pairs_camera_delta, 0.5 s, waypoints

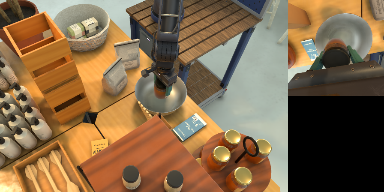R 80 -39 1052, -1 57 82, -59 -67 46, 69. Camera 1758, 0 -57 -82

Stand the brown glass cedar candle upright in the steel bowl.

position x=+10 y=-1 z=+6 rotation rx=+0.1 ry=+0.2 rz=-0.2 grip=-10
